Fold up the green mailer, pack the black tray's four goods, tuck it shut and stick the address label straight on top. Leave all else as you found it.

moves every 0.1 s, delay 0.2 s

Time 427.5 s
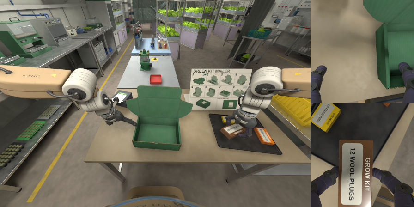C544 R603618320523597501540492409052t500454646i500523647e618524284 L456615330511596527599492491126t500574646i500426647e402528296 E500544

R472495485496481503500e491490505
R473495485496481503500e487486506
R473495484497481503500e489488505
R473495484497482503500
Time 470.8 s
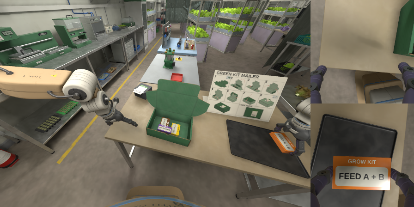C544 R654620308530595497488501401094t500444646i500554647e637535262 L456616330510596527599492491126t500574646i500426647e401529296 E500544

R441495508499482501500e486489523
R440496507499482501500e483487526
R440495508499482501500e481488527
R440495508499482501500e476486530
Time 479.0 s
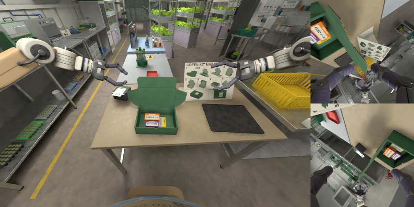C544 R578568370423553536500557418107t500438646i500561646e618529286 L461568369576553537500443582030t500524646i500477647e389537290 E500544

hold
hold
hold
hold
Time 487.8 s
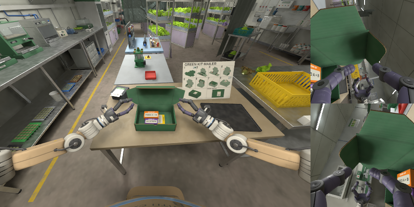C544 R536598353426487566496599516030t500474645i500521646e618581268 L466599353575487565496401485030t500526645i500479646e385582267 E500544

R507494504481501507500 L492495504481498494500
R507494504481502507500 L493494505481498494500
R507495505481502506500 L494494505481498494500
R507494505481502506500 L494494505481498494500
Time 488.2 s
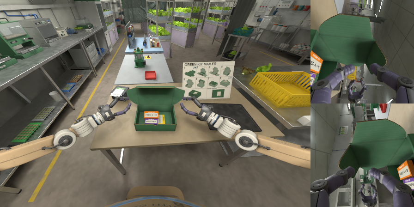C544 R540597355428498569487599489026t500478646i500521646e624575267 L462598355572499569487401511026t500522645i500479646e379577265 E500544

R506494505481502506500 L494494506481498494500e494484506
R506495505481502506500 L494494506481499494500
R506494506481501506500 L493495506481498495500
R507494506480501506500 L493495505480498495500
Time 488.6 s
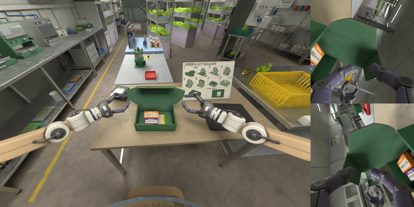C544 R543596357429511570478591464026t500478646i500521646e627570267 L459596357571511570478409536026t500522645i500479646e376572266 E500544

R507494506481502506500 L493495505480498494500
R507495506481502506500 L493494506481498494500
R506495506481502506500 L494495506481499494500
R506494506480502506500 L494494506481499494500
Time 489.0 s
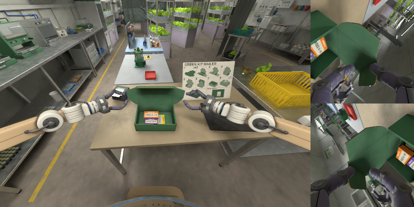C544 R545595360430523567470575442026t500478646i500521646e628564269 L457595360570524567469425559026t500522645i500479646e375566268 E500544

R506495505481502506500 L494494506481498494500
R507494506481502506500 L494494506481498495500
R507494506481501506500 L494495506481498495500
R506495506481501506500 L494495505481498494500
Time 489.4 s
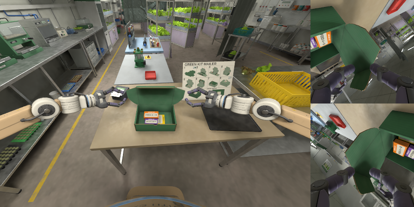C544 R548594362429535561462554425026t500478646i500521646e628560272 L454594363572535561462446575026t500522645i500479646e375562271 E500544

R506495506481502506500 L494495506480498494500
R506494506481502506500 L493495506480498494500
R506494506481502506500 L493494506481499494500
R507495506480502506500 L493495506481498494500
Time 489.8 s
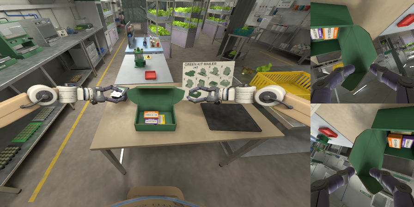C544 R551592365427544552456528415026t500478646i500521646e626556276 L451593365573544552456472585026t500522645i500479646e377557276 E500544

R506496505482501505500 L494495505482498495500
R504496503488501503500 L497497503488499497500
R501497500 L499498500
hold
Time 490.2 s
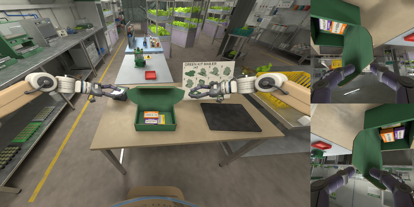C544 R553591368424550541453502412026t500478646i500521646e621552282 L449591368576550542453499588026t500522645i500479646e382553282 E500544

hold
hold
hold
R500500499
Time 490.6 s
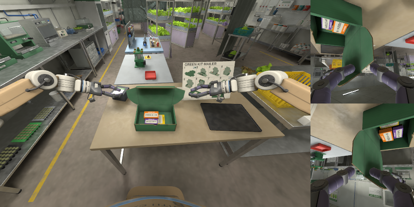C544 R553591368424551541453500412026t500478646i500521646e620551283 L449591368576550541453500588026t500522645i500479646e383552283 E500544

R500500499
hold
hold
R492503509 L507503508
R485508519501499501500 L514508518
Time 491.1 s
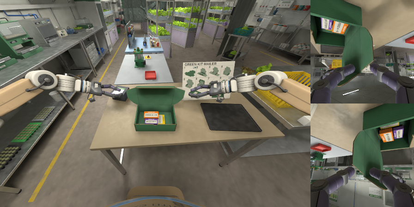C544 R553591368424551541453500412026t500478646i500521646e620551284 L449591368576550541453500588026t500522645i500479646e383552283 E500544

R480512521 L520512521
R480512518 L521513518
R481510511 L518511511
R484507506 L515508506
